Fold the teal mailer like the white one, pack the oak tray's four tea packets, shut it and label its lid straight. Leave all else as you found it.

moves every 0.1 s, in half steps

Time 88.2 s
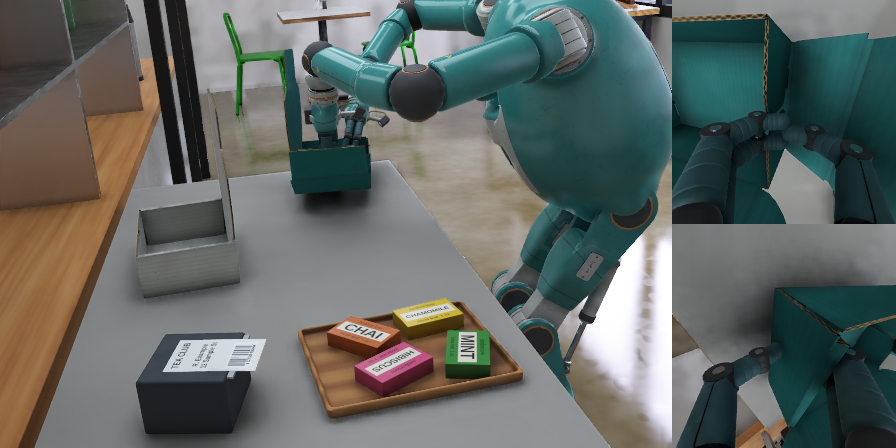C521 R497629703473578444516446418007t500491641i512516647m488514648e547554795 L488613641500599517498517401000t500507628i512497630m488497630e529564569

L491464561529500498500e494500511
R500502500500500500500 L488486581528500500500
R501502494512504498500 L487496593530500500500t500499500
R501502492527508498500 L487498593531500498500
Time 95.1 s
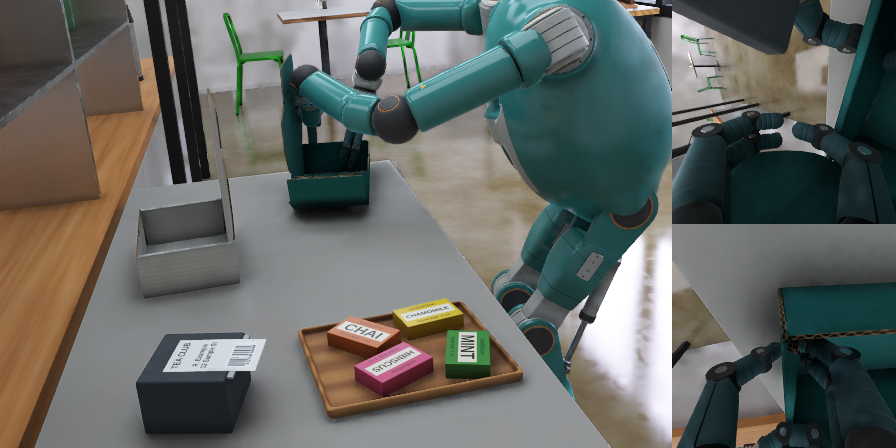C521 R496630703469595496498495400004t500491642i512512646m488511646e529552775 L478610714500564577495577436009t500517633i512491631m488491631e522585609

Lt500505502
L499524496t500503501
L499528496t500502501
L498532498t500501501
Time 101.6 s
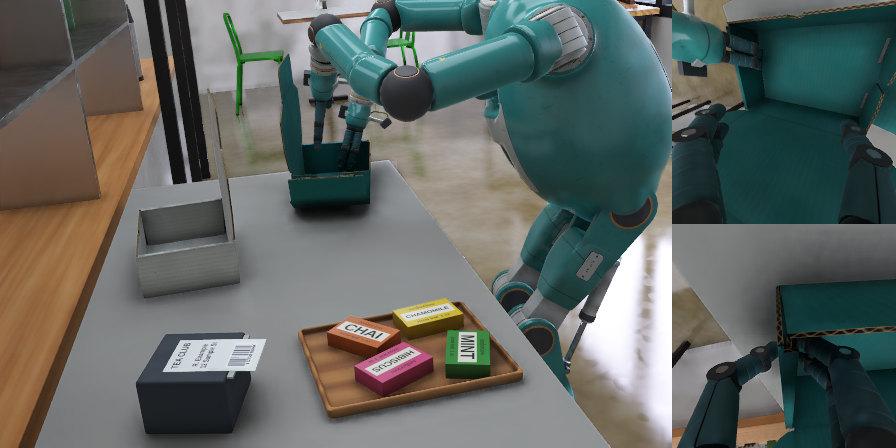C521 R496631703469595496498495400004t500489644i512511645m488510645e529552775 L484596667487589545489543411126t500574646i512427647m488427647e525566577

Lt500503499
L503502490498498502500t500491500i500506500m500506500
L508502461493498505500t500488500i500512500m500512500
L513502435487498506500t500489500m500511500
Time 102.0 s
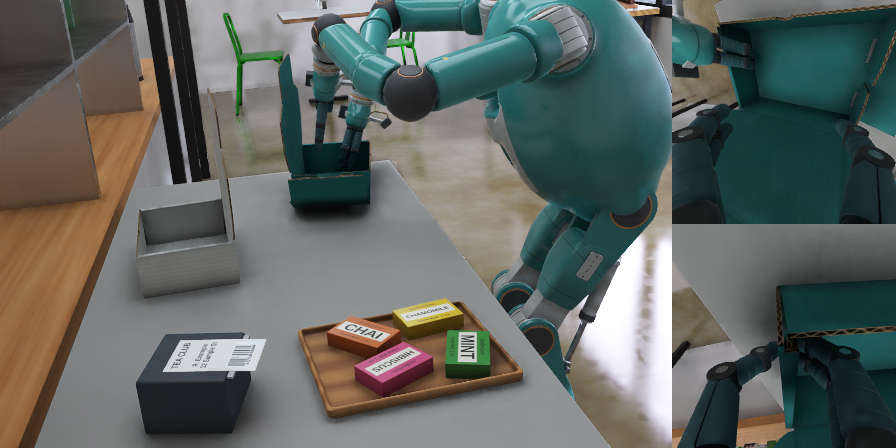C521 R496631704469595496498495400004t500489644i512511645m488511645e529552775 L485597661485590541489540409112t500565646i512436647m488436647e527566574

L515502425485496506500t500492499i500510499m500510499e528478447
L514502427485496506500t500493499i500510499m500510499
L514502429485496508500t500494500i500511500m500511500
L514502429487496508500t500494500i500512500m500512500
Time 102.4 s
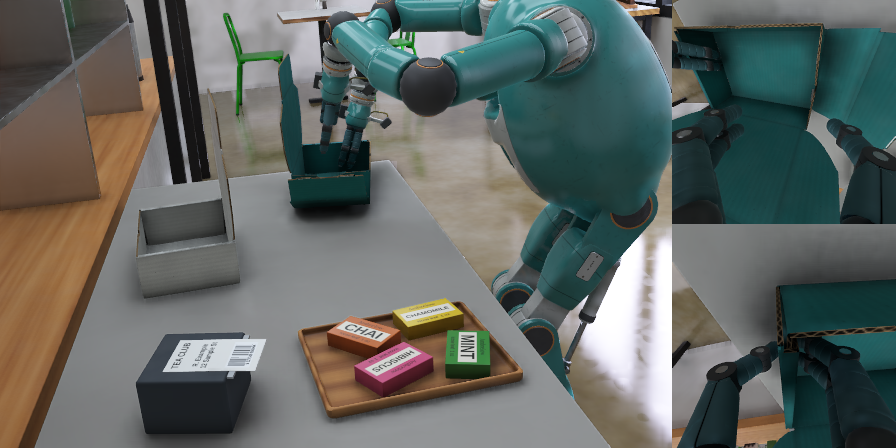C521 R496631704469595496498495400004t500489644i512511645m488510645e529552775 L488597645478593531489529405091t500557646i512448647m488448647e533561563

L514504427487496506500t500493500i500512500m500512500
L514504427485496506500t500493500i500512500m500512500
L514504429485496508500t500492500i500505500m500505500
L512504429489498507500t500492500i500505500m500504500
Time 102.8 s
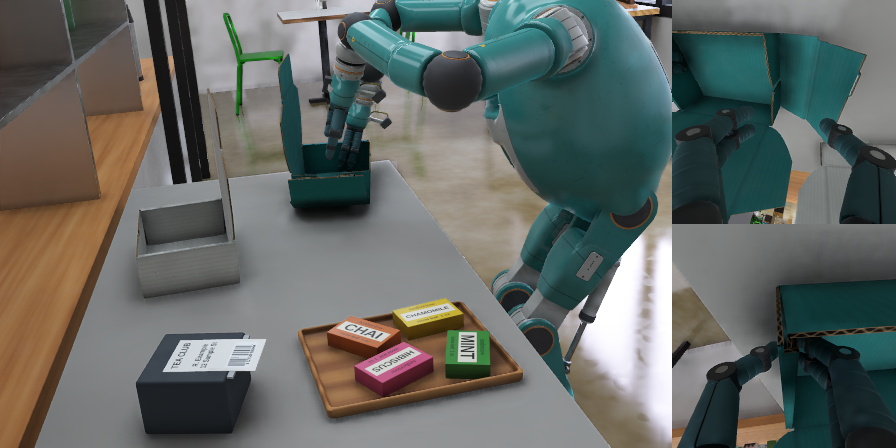C521 R496631704469595496498495400004t500489644i512511645m488510645e529552775 L491598629472594521491519402071t500548646i512459647m488460647e542558553

L508510428495500505500t500491500
L502514426504502503500t500501500i500502500m500502500
L500518425514504500500t500494499i500508499m500508499
L497522425522506501500t500499500i500501500m500501500
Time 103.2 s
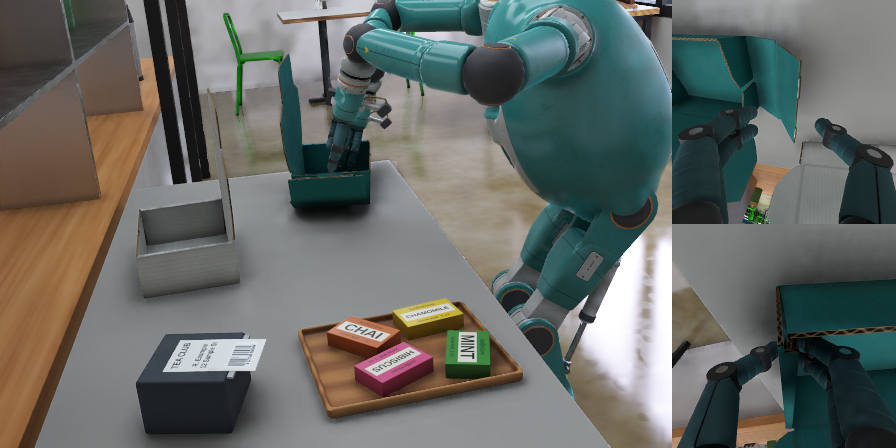C521 R496631704469595496498495400004t500489644i512511645m488510645e529552775 L492601613472592527489525404060t500542645i512465646m488464646e556554543

L496524429524508501500t500491499i500505499m500505499
L493526432524510499500t500498500i500497500m500497500
L493534438524510499500e547484482
R500502500 L494546455522508499500
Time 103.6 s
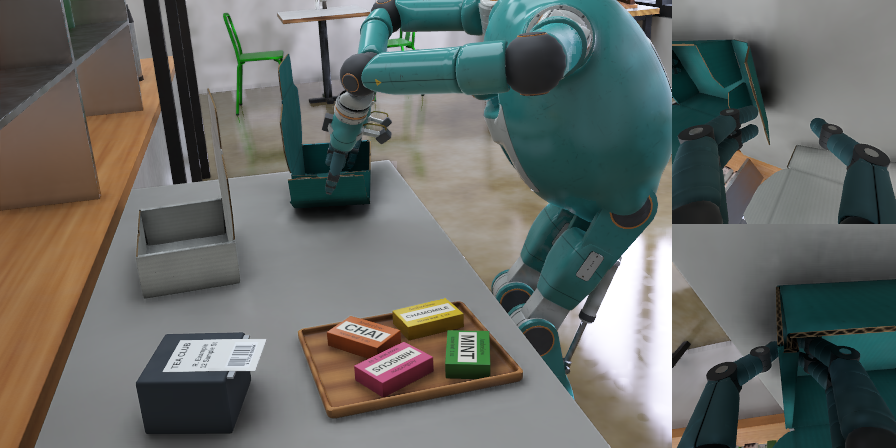C521 R496631704469595496498496400004t500489644i512511645m488510645e529552775 L491608600474585546483542411058t500539645i512463646m488463646e570550537

L496558483518506501500
L499570508514504500500
L499570520512504500500
L500554528510504499500
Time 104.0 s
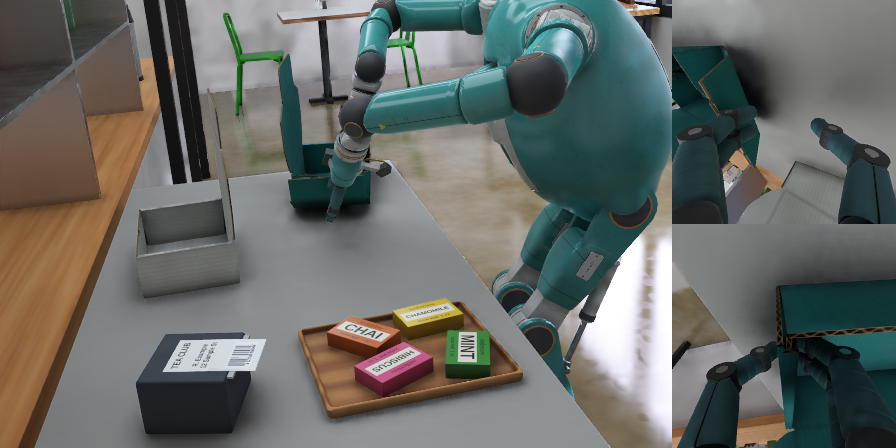C521 R496631704469595496498496400004t500489644i512510645m488510645e529552775 L491622602477579556480552417059t500539645i512463646m488462646e570558536

L501508536
L501466547
L502446557
L503446567
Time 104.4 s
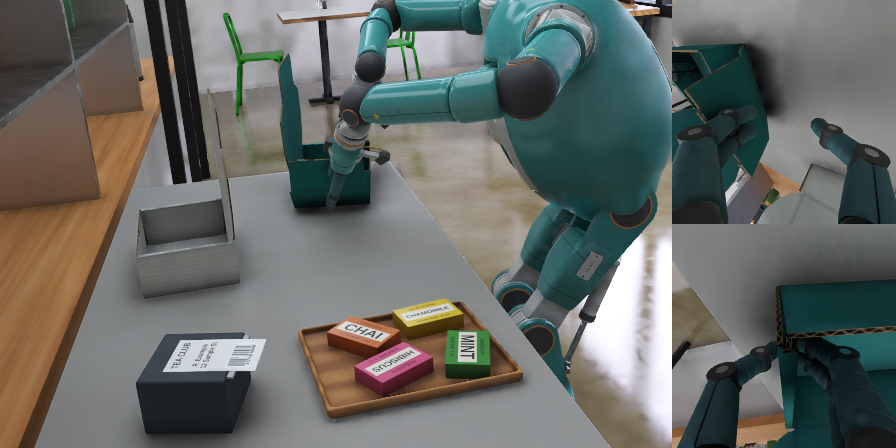C521 R496631704469595496498496400004t500489644i512510645m488510645e529552775 L491615613476579557479553418059t500539645i512463646m488462646e567560538

L503450577
L502460585502500500500
L502474589e450514527
L502488583e449516529
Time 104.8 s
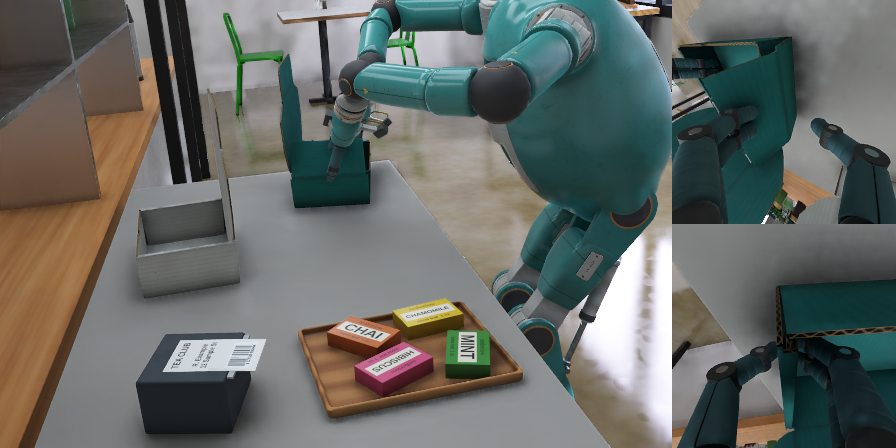C521 R496631704469595496498496400004t500489644i512510645m488510645e529552775 L491608631476579557479553418059t500539645i512463646m488462646e558561542

L504498573e456518528
L504506559496498499500i500498501
L505512549484496500500
L505518539476492501500i500497501
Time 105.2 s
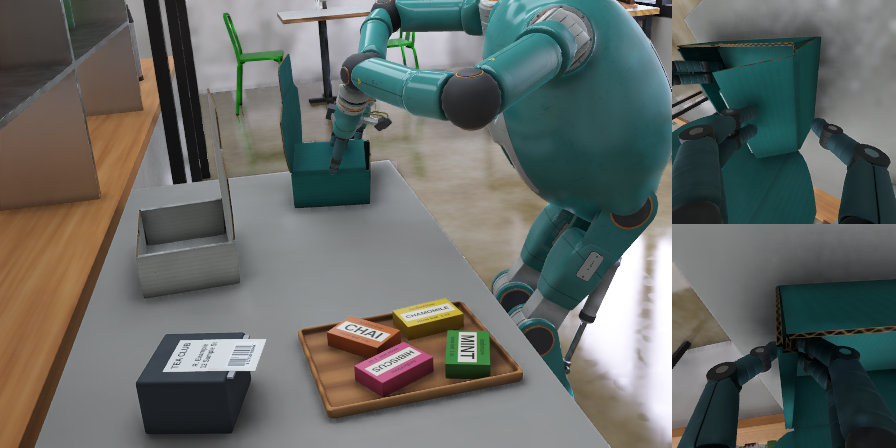C521 R496631704469595497498496400004t500489644i512510645m488510645e529552775 L492609642475583550481546413059t500539645i512464646m488462646e548565549

L505524533472490500500
L505530525470490500500
L504534517470490500500
L505536511469490502500i500497500
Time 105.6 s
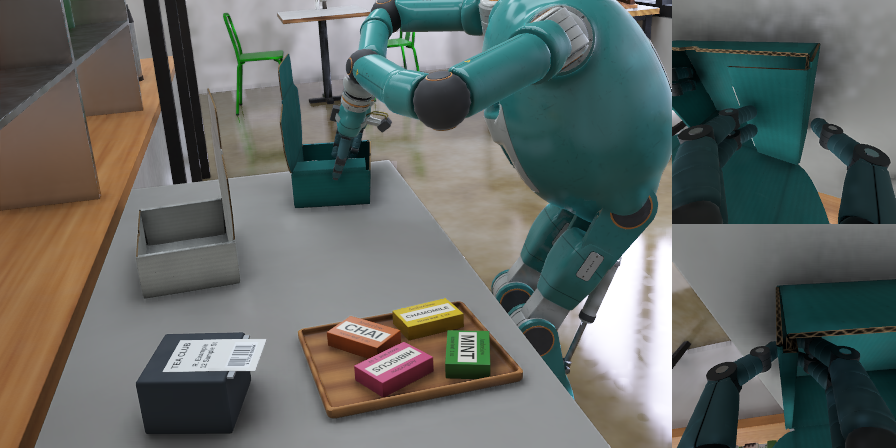C521 R496631704469595496498496400004t500489644i512510645m488510645e529552775 L493616646472591529488526404060t500539645i512462647m488462646e538566559

L503538505469490502500
L504536501470490500500
L503536494468490499500
L503530494470490500500t500499500m500501500
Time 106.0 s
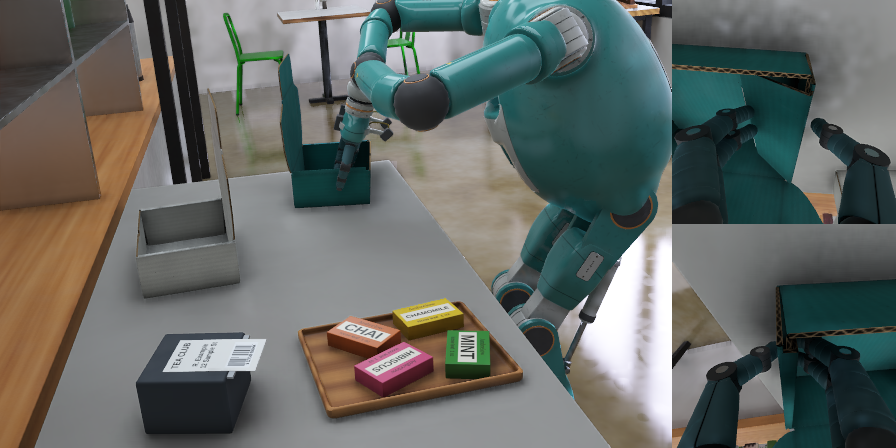C521 R496631704469595496498496400004t500489644i512510645m488510645e529552775 L494623646470595505495504400061t500539645i512460647m488462646e531569568

L502518500476492501500t500494500i500505500m500505500
L503510507482494501500
L501506506482494501500t500494500i500505500m500505500
L501506504482494499500t500495499i500505500m500505500
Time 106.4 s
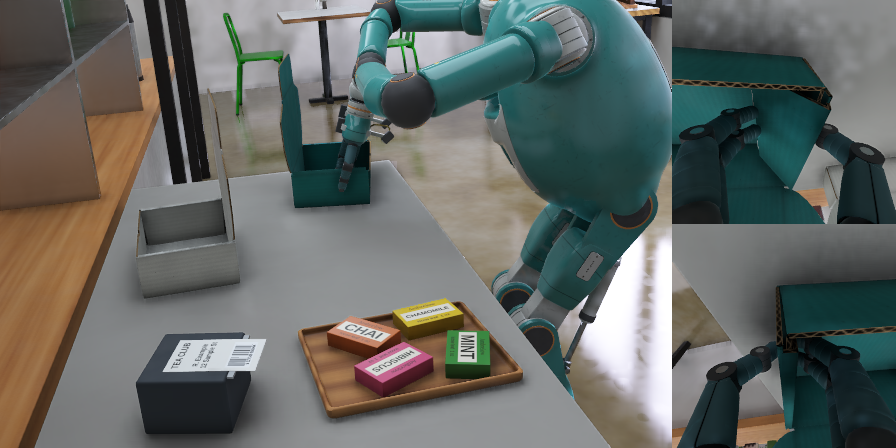C521 R496631704469595496498496400004t500489644i512510645m488510645e529552775 L494625646469594489500489401049t500533645i512465646m488467646e526569577

L502506502482494499500t500495499i500505500m500505500
L502506502484496502500t500495500i500505500m500505500
L500506502484496502500t500496500i500504500m500504500
L500506500486496500500t500496500i500505500m500504500
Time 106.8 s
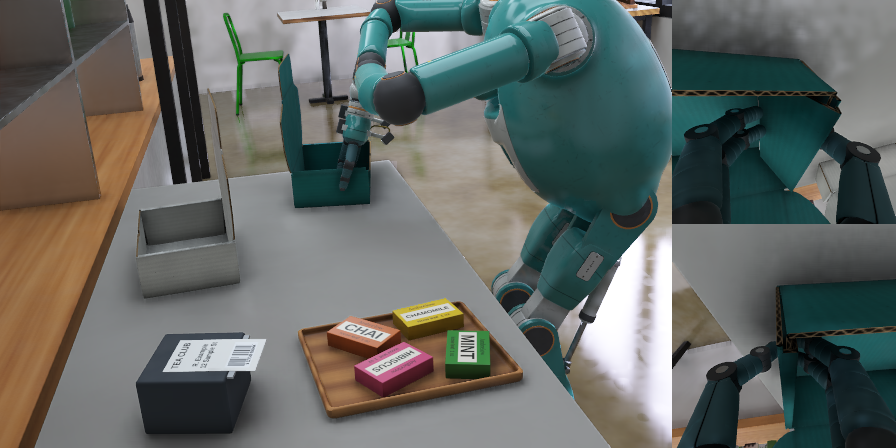C521 R496631704469595496498496400004t500489644i512510645m488510645e529552775 L494626646469592477504477403040t500528645i512469646m488473646e522569584

L500508500t500494499i500506499m500505499
L500510498496498499500t500493498i500506499m500505499
L501510496500500500500t500492498i500506499m500505499
L499508496504502501500t500492498i500506499m500505499
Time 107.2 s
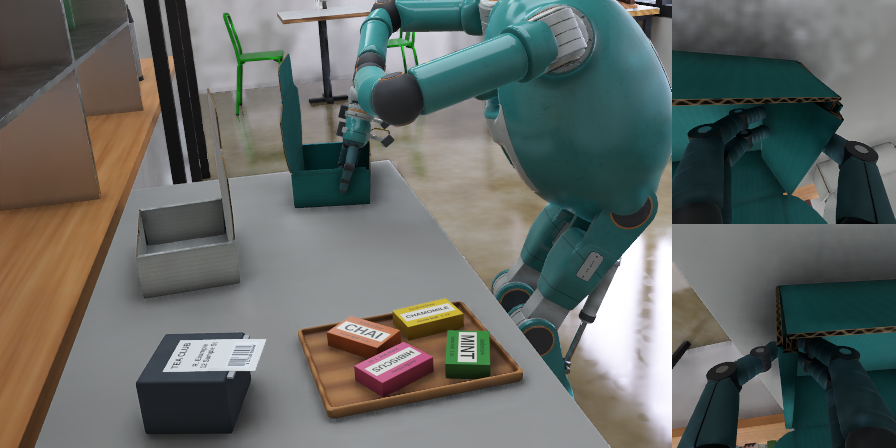C521 R496631704469595496498496400004t500489644i512510645m488510645e529552775 L494627645469592475505475403032t500524644i512473646m488477646e522570586

L495508493508502499500t500492499i500507499m500505499
L493508491508502499500t500492499i500508499m500506499
L495508491506502499500t500492498i500508498m500507498
L495506491506502501500t500491498i500509498m500509498
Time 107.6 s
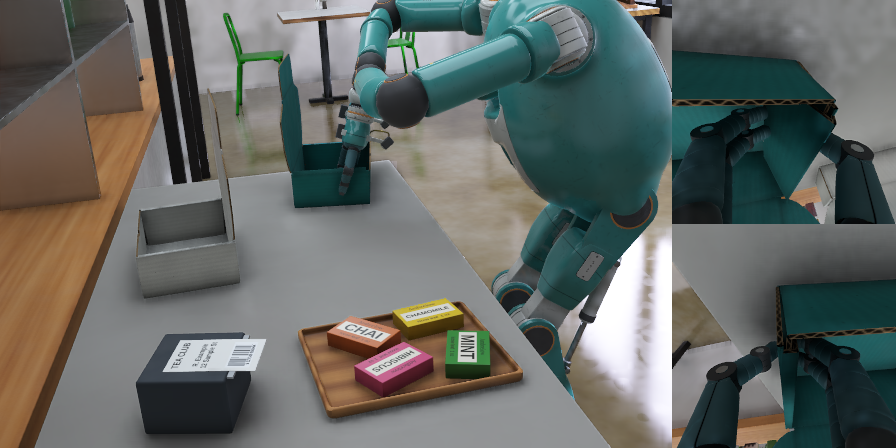C521 R496631704469595496498495400004t500489644i512510645m488510645e529552775 L494628644469593480503480402026t500520643i512475646m488478645e523570582

L497504492506502501500i500510498m500510498
L497504492t500492498i500511498m500511498
Lt500491498i500513497m500513497
Lt500491497i500514496m500514496
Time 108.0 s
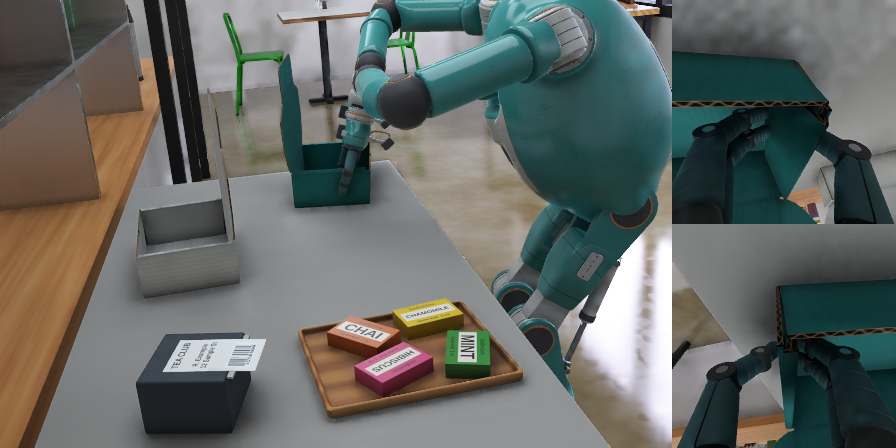C521 R496631704469595496498495400004t500489644i512510645m488510645e529552775 L494628644468593482502482402023t500518643i512476646m488479646e524570580

Lt500490497i500515496m500515495
Lt500489497m500515495
Lt500488496i500515495m500516494
L497504493502500498500t500487496i500516495m500517494
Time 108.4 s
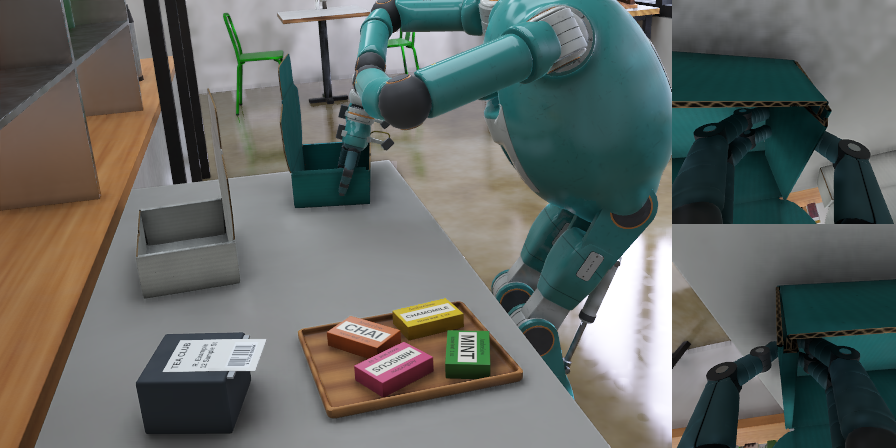C521 R496631704469595496498495400004t500489644i512510645m488510645e529552775 L494628644469593482502482402022t500517643i512477646m488480646e524570580

Lt500486495i500517494m500518494
L497504495502500500500
L497504495504500501500t500486495i500519494m500520493
hold
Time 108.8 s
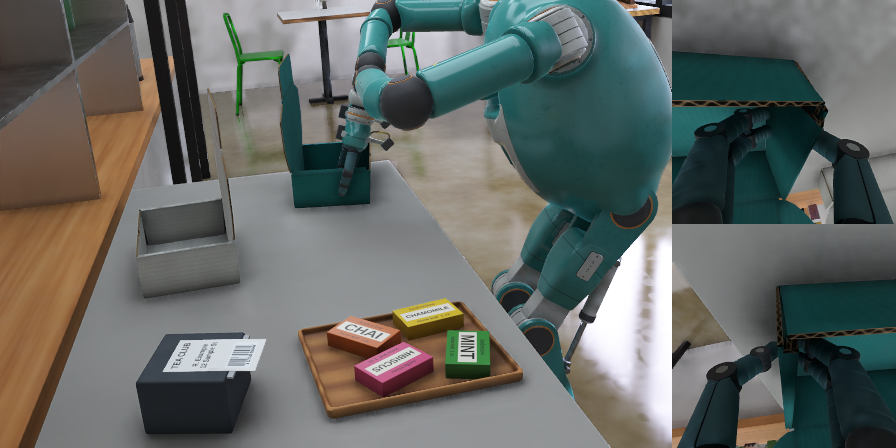C521 R496631704469595496498495400004t500489644i512510645m488510645e529552775 L494628644469594484501484401020t500516643i512478646m488480646e525570579

L497502493504500501500
L497502493504500501500
L497502493504500499500
L497502495508502499500t500486495i500519493m500520492
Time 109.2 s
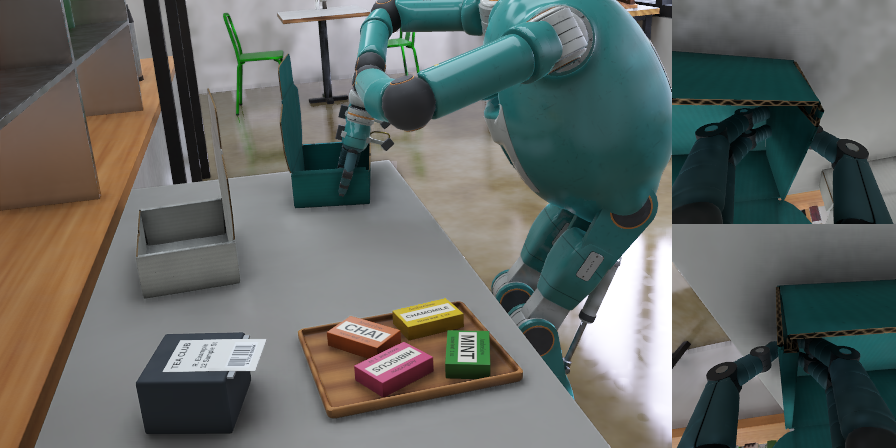C521 R496631704469595496498495400004t500489644i512510645m488510645e529552775 L494628643469594487500487401019t500515643i512478647m488480646e526571577

L497502493514504500500
L497502493518506501500i500520493m500521492
L497502493520506499500
L499502494520506499500
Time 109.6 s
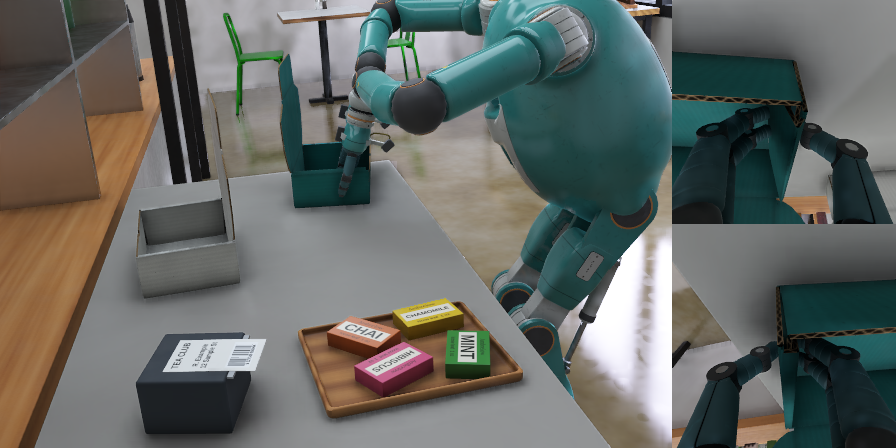C521 R496631704469595496498495400004t500489644i512510645m488510645e529552775 L494628643469595501496499400017t500513642i512478647m488480647e530571571

L499502496520506501500t500488496i500520492m500522491
L499502496520506501500e528496462
L499502496522508499500
L499502496522508499500t500490497m500522490
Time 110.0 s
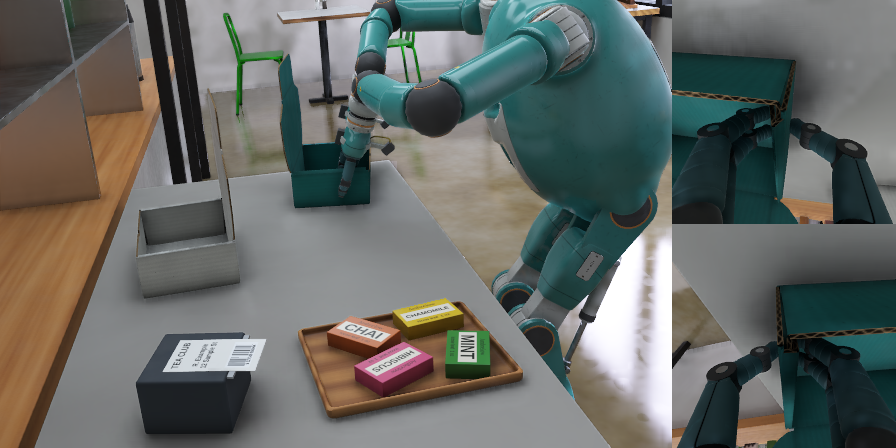C521 R496631704469595496498495400004t500489644i512510645m488510645e529552775 L494628643470594515492514401015t500512641i512479647m488481647e535570563

L499502496522506499500
L499502496520506499500t500492499i500520492m500522490
L498500498520506501500
L500500498516506500500
